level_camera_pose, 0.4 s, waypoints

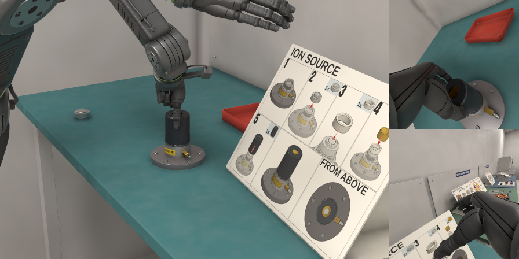R 107 188 967, 67 58 46, 68 -24 -70, 81, tips 13 -10 103, 18 89 104, 3 90 105, -11 90 102, -24 88 86. L -38 477 1285, 1 100 1, -1 1 -100, 34, tips 11 -7 105, 12 -70 105, 5 -37 53, -9 -36 47, -18 -35 43. Base. Camera 575, 0 37 93, 100 0 0
R527547492567558546568476430081t500500500i500500500m500500500r500500500l500500500 L491619571501600501499501400034t500500500i500500500m500500500r500500500l500500500 B500500500

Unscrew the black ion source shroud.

L491620571500600500451500413039t500504500i501497500m500500501
